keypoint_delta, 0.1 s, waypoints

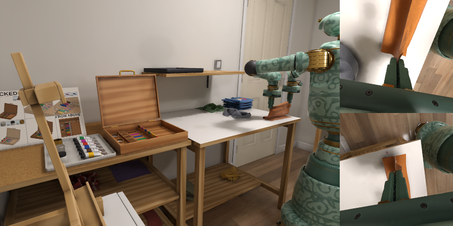R 907 279 1557, -1 100 0, 50 1 -86, 2. L 722 299 1461, 0 100 0, 51 0 -86, 3. Base. Camera 397, 0 23 97, 100 0 0

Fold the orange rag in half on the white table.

R484493535502500496497500504 L484494531498500503502500496 B500500500
